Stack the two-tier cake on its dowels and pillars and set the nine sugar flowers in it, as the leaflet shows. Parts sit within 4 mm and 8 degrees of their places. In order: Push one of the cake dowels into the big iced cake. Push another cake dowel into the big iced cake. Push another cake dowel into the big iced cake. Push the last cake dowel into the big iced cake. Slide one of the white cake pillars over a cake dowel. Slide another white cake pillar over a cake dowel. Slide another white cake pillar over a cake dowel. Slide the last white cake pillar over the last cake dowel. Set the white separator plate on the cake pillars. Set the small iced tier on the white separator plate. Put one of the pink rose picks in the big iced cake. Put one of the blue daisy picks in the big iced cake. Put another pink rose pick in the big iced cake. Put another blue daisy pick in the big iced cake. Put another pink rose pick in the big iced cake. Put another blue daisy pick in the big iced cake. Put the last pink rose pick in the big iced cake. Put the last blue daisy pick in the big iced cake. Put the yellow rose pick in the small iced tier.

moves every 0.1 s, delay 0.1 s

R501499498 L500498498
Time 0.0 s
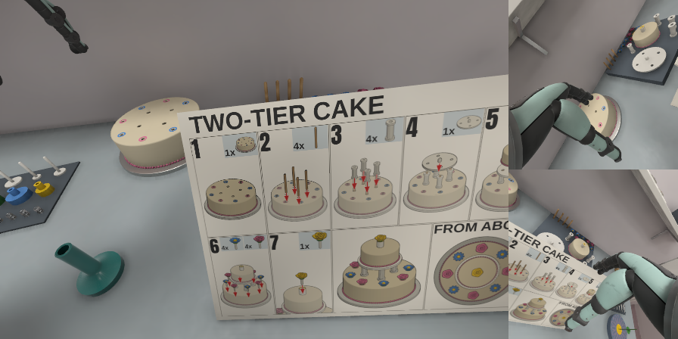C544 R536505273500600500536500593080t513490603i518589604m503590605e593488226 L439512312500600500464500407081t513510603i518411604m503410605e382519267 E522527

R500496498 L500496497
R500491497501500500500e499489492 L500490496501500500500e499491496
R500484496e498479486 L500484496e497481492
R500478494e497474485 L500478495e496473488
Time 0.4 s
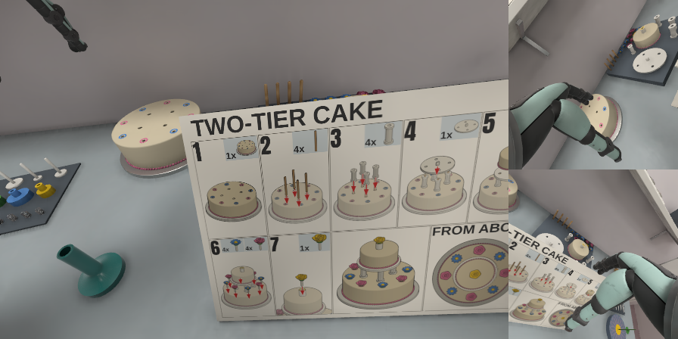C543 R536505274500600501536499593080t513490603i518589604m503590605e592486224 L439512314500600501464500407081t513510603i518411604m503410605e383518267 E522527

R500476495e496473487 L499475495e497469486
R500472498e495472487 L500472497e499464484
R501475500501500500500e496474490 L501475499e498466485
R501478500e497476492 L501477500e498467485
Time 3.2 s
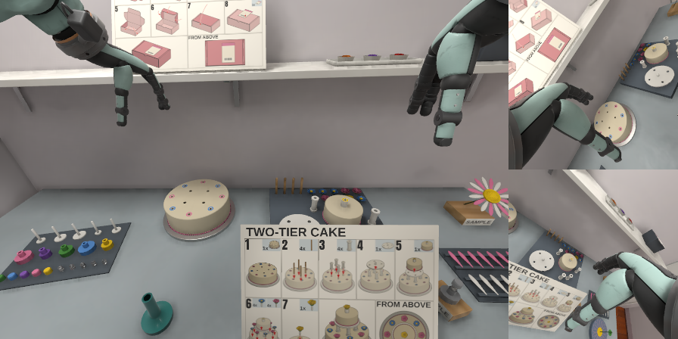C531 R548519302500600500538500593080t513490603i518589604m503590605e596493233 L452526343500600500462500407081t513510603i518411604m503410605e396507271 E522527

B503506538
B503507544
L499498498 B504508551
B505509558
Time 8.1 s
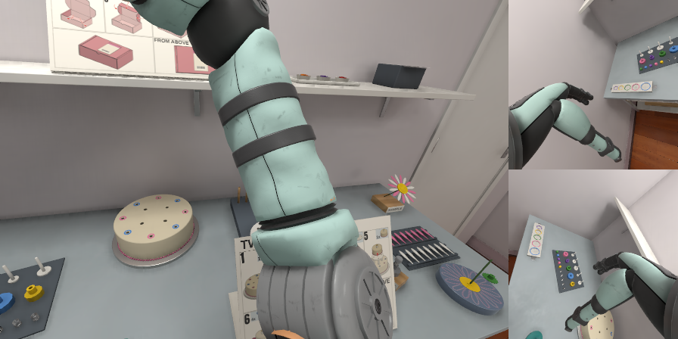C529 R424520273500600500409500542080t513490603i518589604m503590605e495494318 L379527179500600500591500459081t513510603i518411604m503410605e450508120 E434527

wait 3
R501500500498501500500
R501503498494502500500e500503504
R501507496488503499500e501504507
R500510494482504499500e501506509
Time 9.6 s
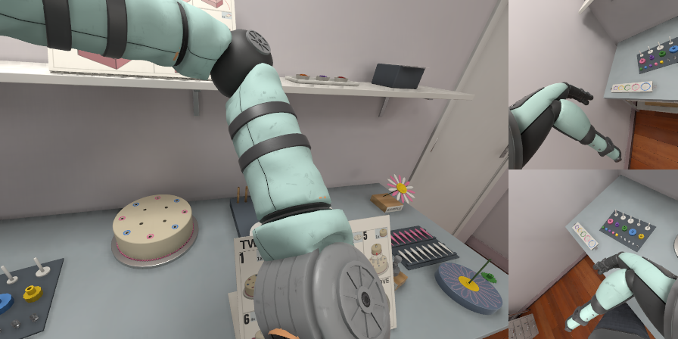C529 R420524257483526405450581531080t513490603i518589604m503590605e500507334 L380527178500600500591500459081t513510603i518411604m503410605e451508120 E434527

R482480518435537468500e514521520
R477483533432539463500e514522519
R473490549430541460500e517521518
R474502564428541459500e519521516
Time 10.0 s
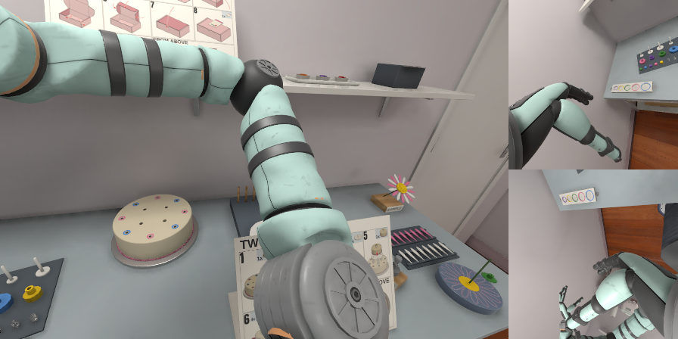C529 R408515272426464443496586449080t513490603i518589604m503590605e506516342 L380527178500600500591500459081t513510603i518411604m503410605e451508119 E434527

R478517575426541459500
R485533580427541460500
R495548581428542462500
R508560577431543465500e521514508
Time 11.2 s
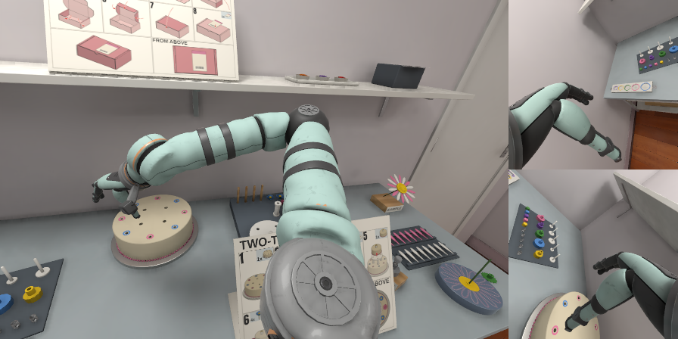C529 R433585344485598516407481531080t513490603i518589604m503590605e531531350 L379527178500600500591500459081t513510603i518411604m503410605e450508119 E434527

R526519502488519491500
R518511500493512493500
R509504500496506496500
hold
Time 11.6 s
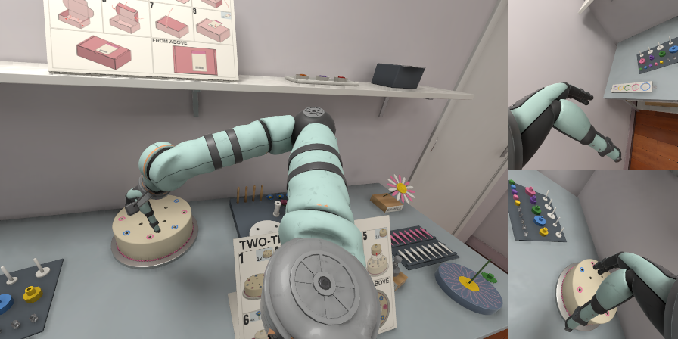C529 R444593345500600500417500556080t513490603i518589604m503590605e534532349 L379527178500600500591500459081t513510603i518411604m503410605e450508119 E434527

hold
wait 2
R501498499
R502497499
hold
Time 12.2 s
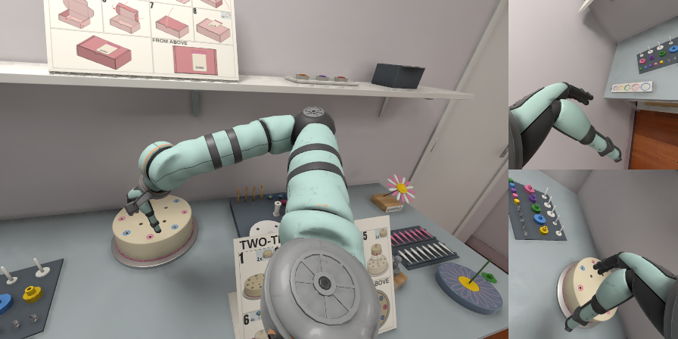C529 R444593345500600500417500556080t513490603i518589604m503590605e534532349 L379527178500600500591500459081t513510603i518411604m503410605e450508119 E434527

R501498499
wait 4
Ri501500500m501500500
Ri502500500
Rm502500500
hold
hold
hold
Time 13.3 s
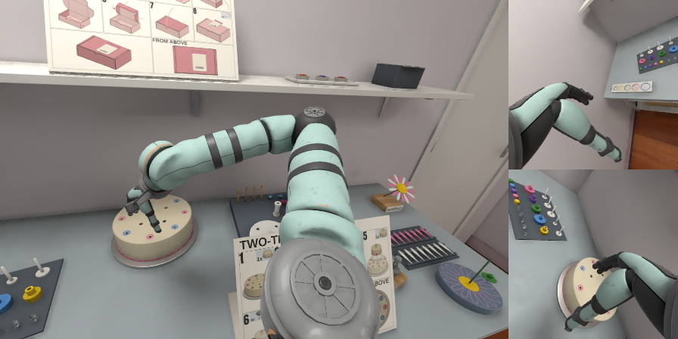C529 R444593344500600500417500556080t513490603i520589604m505590605e534532349 L379527178500600500591500459081t513510603i518411604m503410605e450508119 E434527

hold
R503500513500505500500t500504501i500493501m500496500
R505503529500510500500t500509501i500487501m500490500
R507504539500513500500t500511501i500486501m500488500
R508505546501515500500t500513500i500489500m500488500
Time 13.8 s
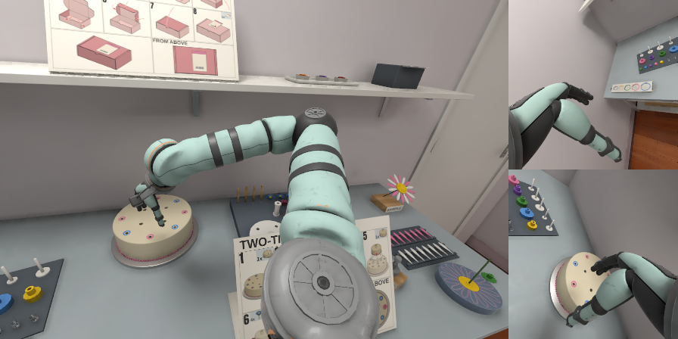C529 R445594353500600499423501564073t513496605i520579606m505583605e535533350 L379527178500600500591500459081t513510603i518411604m503410605e450508120 E434527

R509505550501516500500t500511500i500489500m500488500
R509506550501517500500t500511500i500489500m500488500
R509506550501518500500t500513500i500489500m500488500
R510506550501517500500t500511500i500495500m500489500
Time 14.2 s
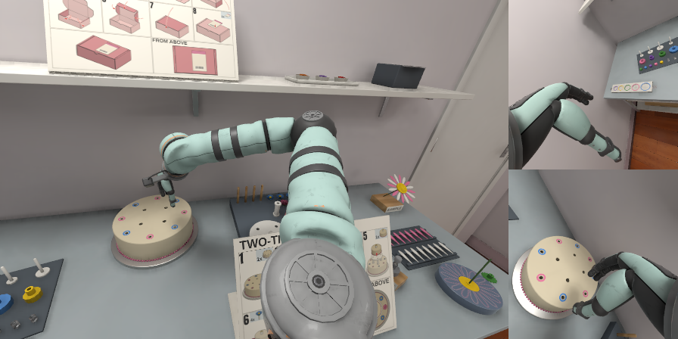C529 R448597375500600500441501581045t513509605i520566606m505569605e535534350 L379527178500600500591500459081t513510603i518411604m503410605e450508119 E434527

R513506549501517501500t500503500i500496500m500495500
R517507548501517501500t500503500m500496500
R523508545501517500500t500503499i500496499m500498499
R529509541501517500500t501518496i499490498m500491497
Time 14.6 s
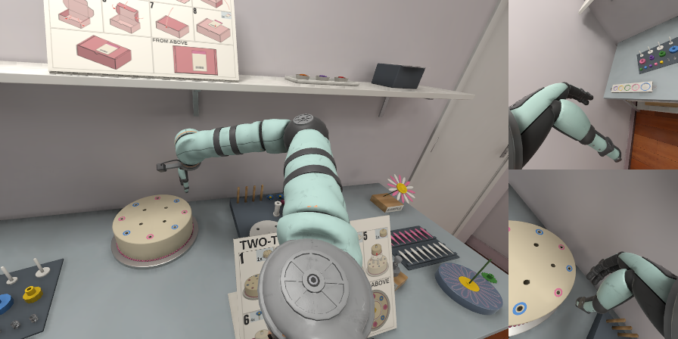C529 R455601397500600499464500593031t513516605i520560606m505561605e532536351 L379527178500600500591500459081t513510603i518411604m503410605e450508119 E434527

R534510537501518500500t500502500i500498500m500499500
R538511534501518500500t501512497i500495499m500494499
R540511532501517500500t499493502i501505501m500504502
R540510531501517500500
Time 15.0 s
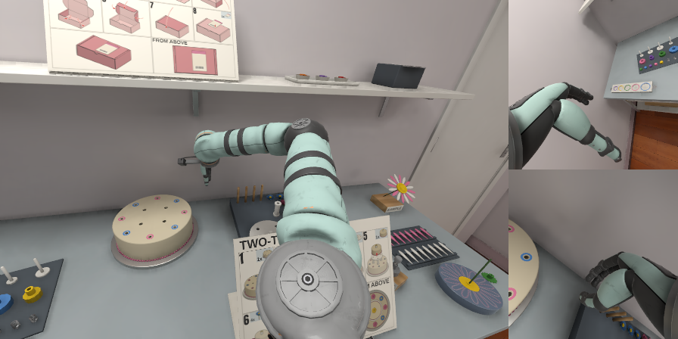C529 R470606413499600500490500600015t513527603i519555605m505555604e533538351 L379527178500600500591500459081t513510603i518411604m503410605e450508119 E434527

R540510531500517499500
R539511530500517499500m500502500e493505501
R536511528501516500500
R531510524501514500500
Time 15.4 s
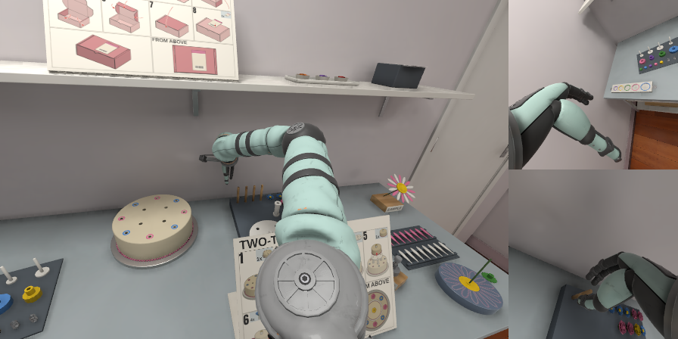C529 R488611427500600499517501599027t512519605i520559605m505559605e532540352 L379527178500600500591500459081t513510603i518411604m503410605e450507119 E434527

R522512516501509500500
R512514507501505499500
R505509502
R501502499500501500500
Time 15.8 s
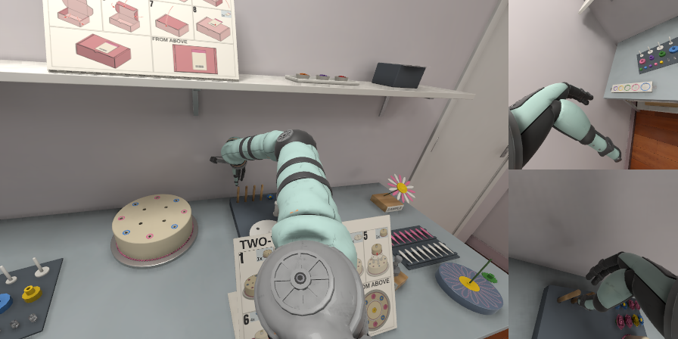C529 R496617433500600500529500596027t512519605i520559605m505560605e528545353 L380527178500600500591500459081t513510603i518411604m503410605e450508119 E434527

hold
hold
hold
hold
R501505499
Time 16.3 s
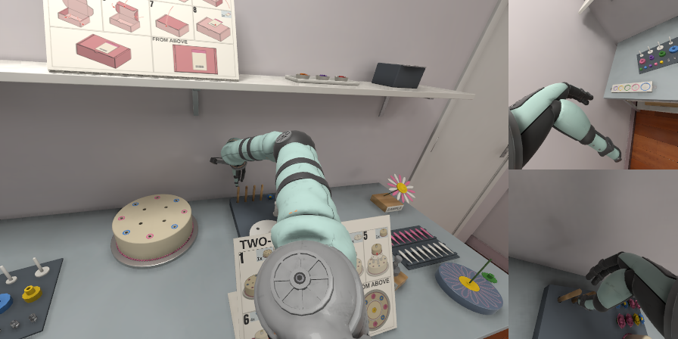C529 R496618433500600500529500596027t512519605i520559605m505560605e528545353 L380527178500600500591500459081t513510603i518411604m503410605e450508119 E434527

R501513499
R501519500
R501522499
R501520499
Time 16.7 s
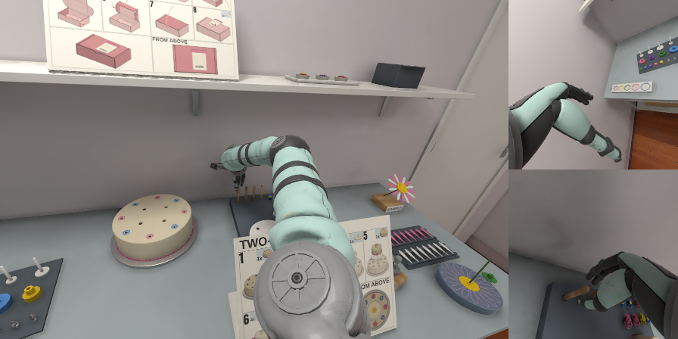C529 R496625433500600500529500596027t512519605i520559605m505560605e526548353 L380527178500600500591500459081t513510603i518411604m503410605e450508119 E434527

R501517499
R500511499
R501506498
R500502498
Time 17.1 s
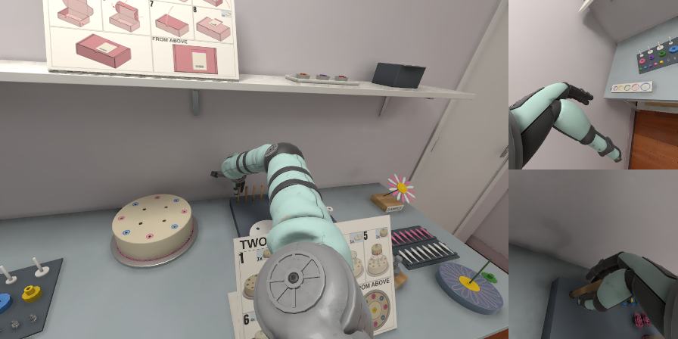C529 R496632433500600500529500596027t512519605i520559605m505560605e524553354 L380527178500600500591500459081t513510603i518411604m503410605e450508119 E434527

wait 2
R501498499
Rt500505500i500497500m500497500
Rt500507500i500495500m500495500
Rt500507500i500494500m500495500
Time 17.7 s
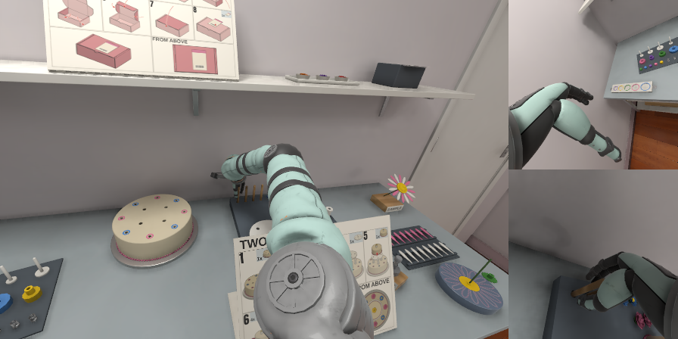C529 R496633433500600500529500596026t512520605i520559605m505559605e523554354 L380527178500600500591500459081t513510603i518411604m503410605e450508119 E434527

Rt500506500i500494500m500495500
Rt500506500i500494500m500495500
Rt500506500i500494500m500495500
Rt500506500i500494500m500495500
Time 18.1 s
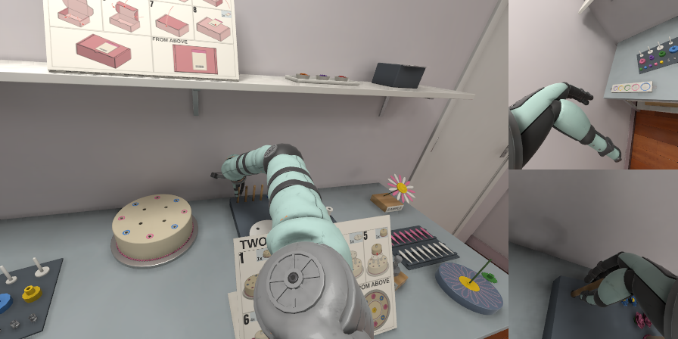C529 R496633433500600500529500596012t512528605i520552606m505553605e523554354 L380527178500600500591500459081t513510603i518411604m503410605e450508119 E434527

Rt500506500i500494500m500495500
Rt500503500i500493500m500495500
Rt501505498i499498499m500499499
Rt501509496i499498498m500498498
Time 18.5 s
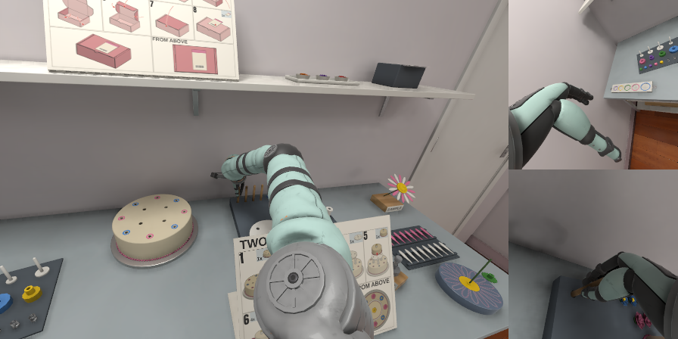C529 R496633433500600500529500596003t512532606i521546606m506548606e523554354 L380527178500600500591500459081t513510603i518411604m503410605e450508119 E434527

hold
R501496499t501509497i499496498m500495498
R501484499t501508498i499495499
R500470499
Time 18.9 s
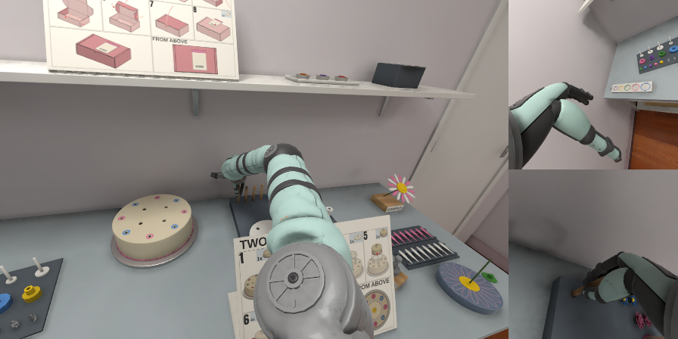C529 R496632433500600500529500596001t513534604i521547605m506549605e523553354 L380527178500600500591500459081t513510603i518411604m503410605e450508119 E434527

R500463498
R500460498500499500500
R498455497500497500500
R493453496500496500500
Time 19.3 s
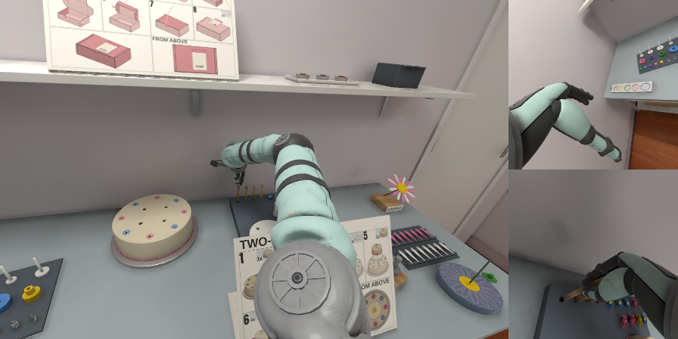C529 R496618433500600500529500596001t513533605i521546606m506549605e528546353 L380527178500600500591500459081t513510603i518411604m503410605e450508119 E434527

R479461491500496500500e500485497
R464472485500496500500
R455484481500496500500
R450493479500495500500
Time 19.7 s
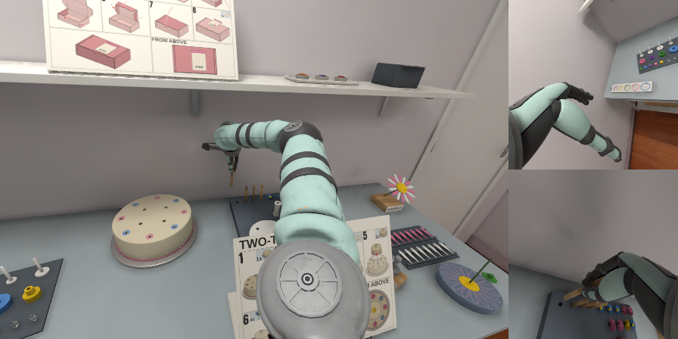C529 R487602430500600500523500597001t513533605i521546606m506549605e529540352 L379527178500600500591500459081t513510603i518411604m503410605e450508119 E434527

R451497478500495500500
R452498477500496500500
R453499476500496500500
R454499474500496500500
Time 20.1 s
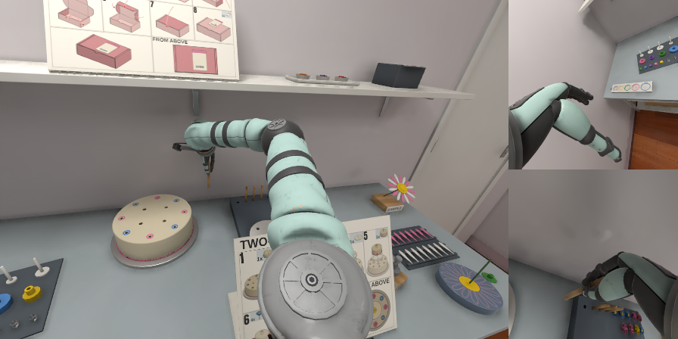C529 R465601421500600500516500599001t513533605i521546606m506549605e519540352 L380527178500600500591500459081t513510603i518411604m503410605e450508119 E434527

R454498472500495501500e469499497
R455498471500495501500
R459498472500496500500
R464500476500497500500
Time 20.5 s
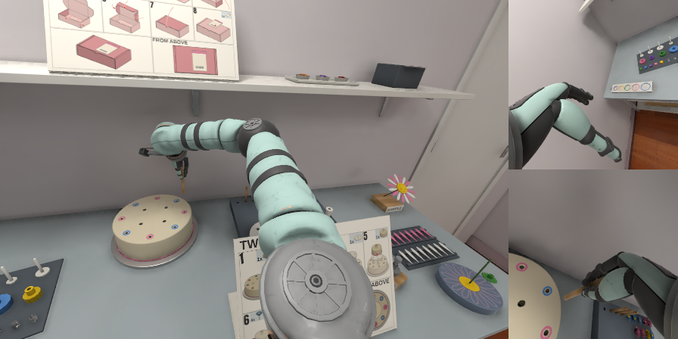C529 R444601409500600500509500600001t513533605i521546606m506549605e507540351 L380527178500600500591500459081t513510603i518411604m503410605e450508119 E434527

R477507485500498500500
R490514493
R498510497500499501500
R501502499
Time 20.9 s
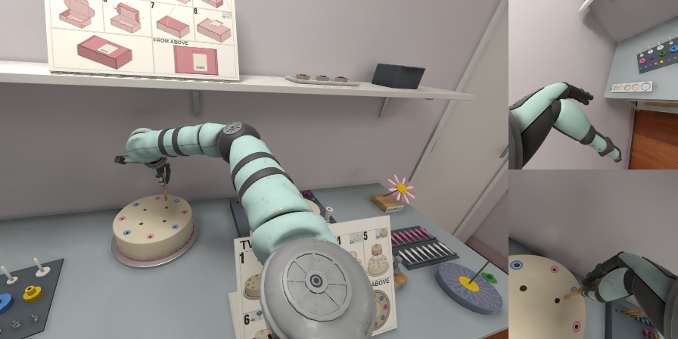C529 R433604402501600500506500600001t513533605i521546606m506549605e499543349 L380527178500600500591500459081t513510603i518411604m503410605e451508119 E434527

hold
hold
R500505497502500500500
R500511496503500499500
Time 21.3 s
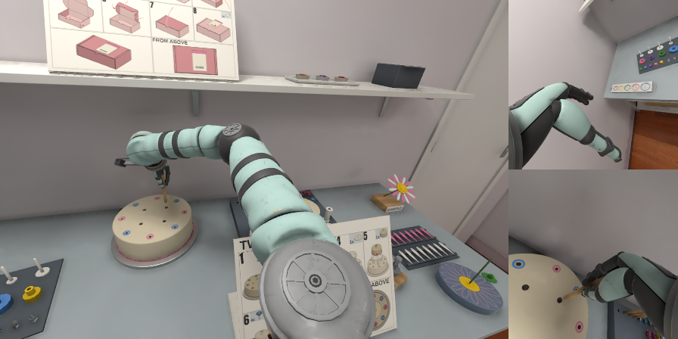C529 R432605402500600500505500600001t513533605i521546606m506549605e498543349 L380527178500600500591500459081t513510603i518411604m503410605e450508119 E434527

R500510497
R501507499
R501505499
R501503499
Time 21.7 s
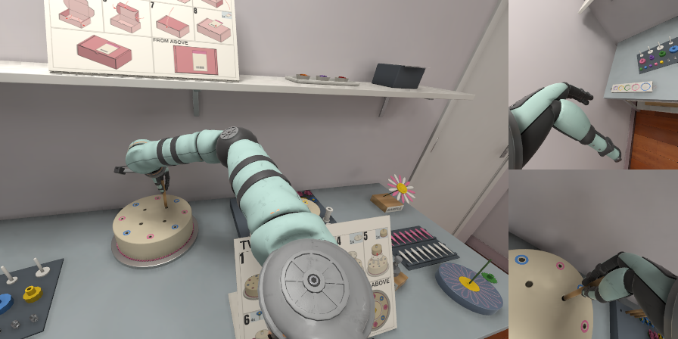C529 R432611401501600503505497600001t513533605i521546606m506549605e498545349 L380527178500600500591500459081t513510603i518411604m503410605e451508119 E434527

R501503499
R501503499
hold
hold
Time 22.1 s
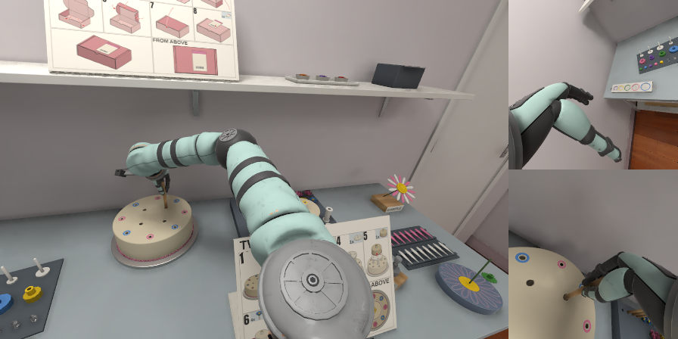C529 R432612401501600503505497600001t513533605i521545606m506549605e497546349 L380527178500600500591500459081t513510603i518411604m503410605e450508119 E434527

hold
R501499500
hold
hold
hold
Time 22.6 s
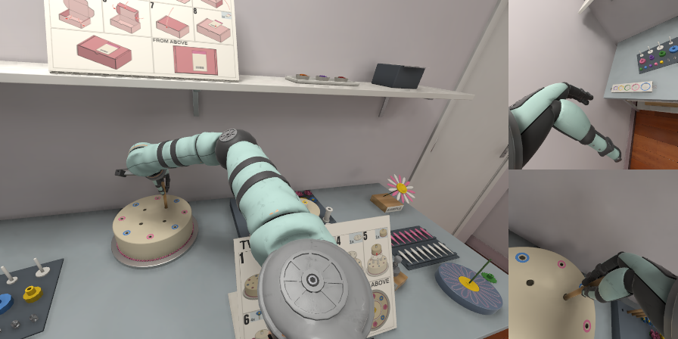C529 R432612401501600503505497600001t513533605i521545606m506549605e497546349 L379527178500600500591500459081t513510603i518411604m503410605e450508119 E434527

R501498499
hold
R501499500
hold
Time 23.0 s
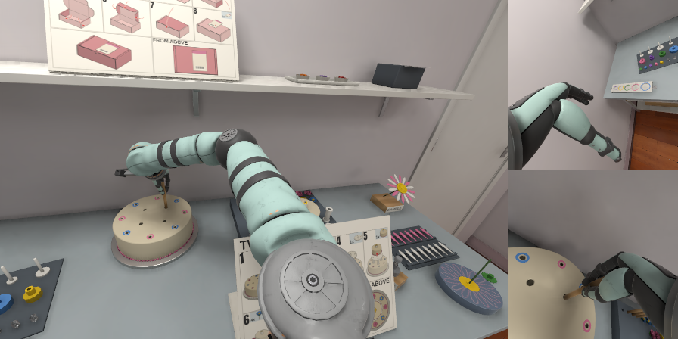C529 R432612401501600503505497600001t513533605i521545606m506549606e497546349 L380527178500600500591500459081t513510603i518411604m503410605e451508119 E434527

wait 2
Rt501504499i499498499m499497499
Rt500501500i500499500m500499500
Rt500499500i500501500m500501500
Rt500499500i500502500m501502500
Rt500498500i500503500m500503500
Rt500497500i500503500m500503500
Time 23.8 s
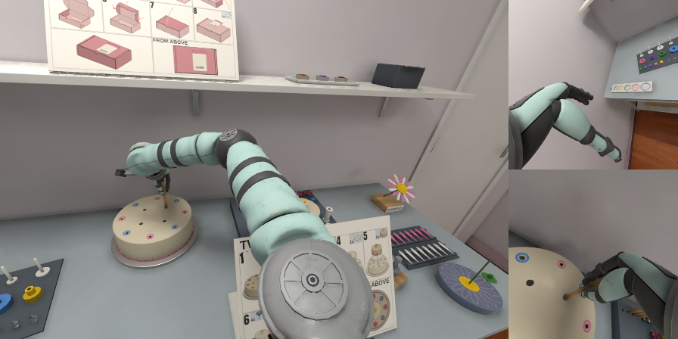C529 R432612401501600503505497600004t512532605i521547606m506551606e497546349 L380527178500600500591500459081t513510603i518411604m503410605e450508119 E434527

Rt500491499i500509499m500508499
Rt500488499i499512499m500510499
Ri499509500m500507500
Rt500494500m499502500
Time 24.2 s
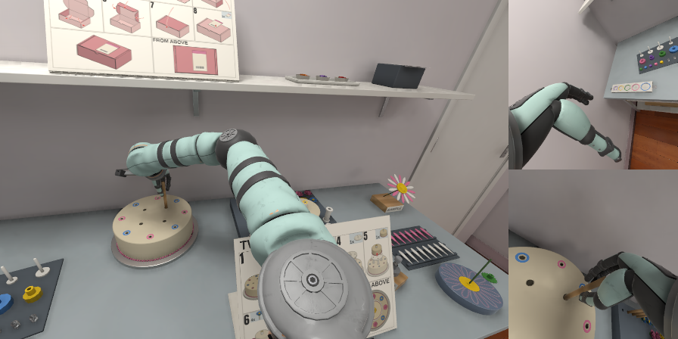C529 R432612401501600503505497600022t512523604i520557605m506559605e497546349 L380527178500600500591500459081t513510603i518411604m503410605e451508119 E434527

hold
hold
R501495499m500499500
R501488499
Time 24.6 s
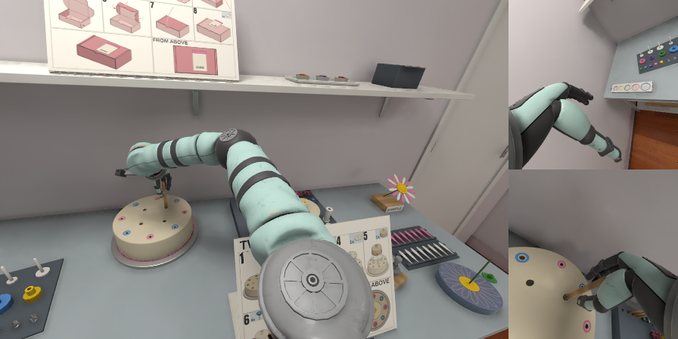C529 R432612401501600503505497600028t512519605i520559606m505560605e497546349 L380527178500600500591500459081t513510603i518411604m503410605e451508119 E434527

R501480499
R501473499
R501471499
R501476499
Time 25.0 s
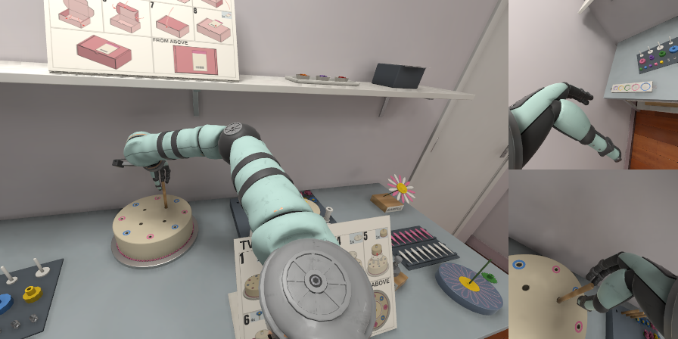C529 R432603401501600503505497600028t512519605i520559606m505559605e499542349 L380527178500600500591500459081t513510603i518411604m503410605e451508119 E434527

R501484499
R501492500
hold
hold
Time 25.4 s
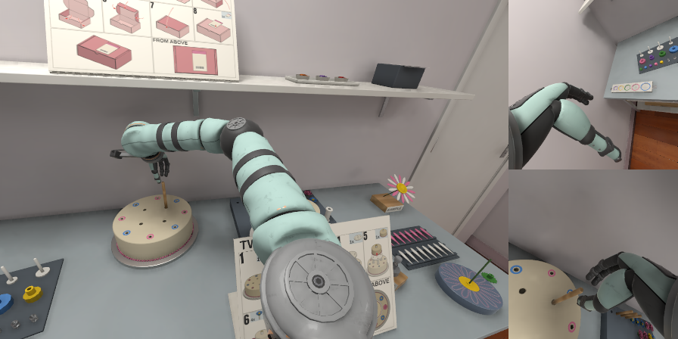C529 R432597401501600503505497600028t512519605i520559606m505559605e500540349 L380527178500600500591500459081t513510603i518411604m503410605e450508119 E434527

hold
Rt501506500i500494500m500495500
hold
Ri500494500m500495500
Rt500505500i500494500m500495500
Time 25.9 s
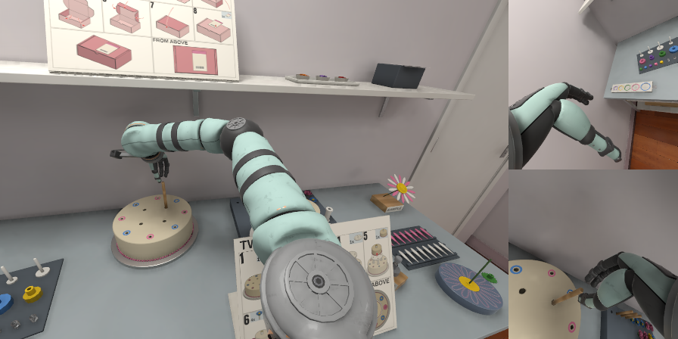C529 R432598401501600503505497600019t513523605i520554606m505555605e500540349 L380527178500600500591500459081t513510603i518411604m503410605e451508119 E434527

Rt500504500i500494500m500495500
Rt500504500i500493500m500495500
Rt500505500i500493500m500495500
Rt500505500i500493499m500495500
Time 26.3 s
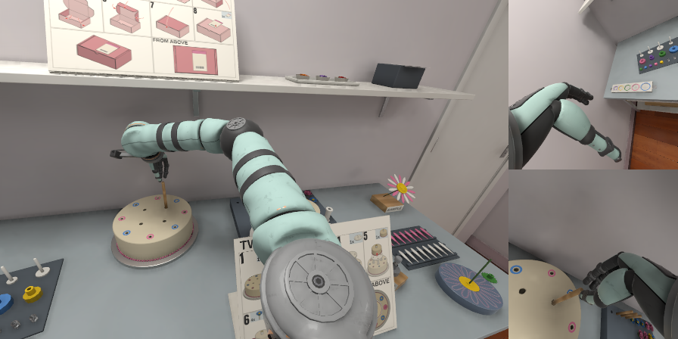C529 R432598401501600503505497600008t513528605i520547606m505549605e500540349 L380527178500600500591500459081t513510603i518411604m503410605e451508119 E434527

Rt500505500m500495500
Rt500505500m500495500
R501501500t500505500i500499500m500496500
R501506504t500504499i499498500m500498499
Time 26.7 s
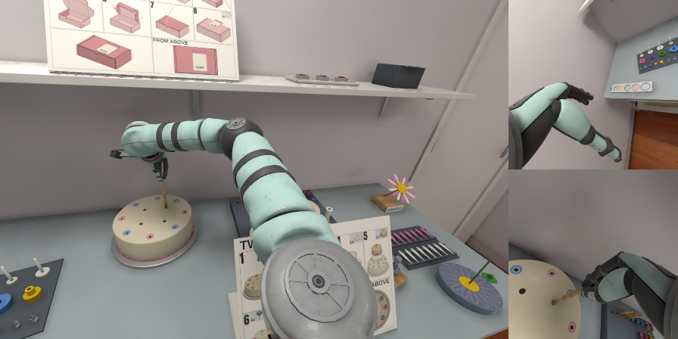C529 R432598401501600503505497600000t513533605i520542605m505544606e500540349 L380527178500600500591500459081t513510603i518411604m503410605e451508119 E434527

R502509505t500508497i499496499m500496498
R502509503
R501510500501500501500t500504498i499498499m500498499
R501515497t500506498i499495498m499497499
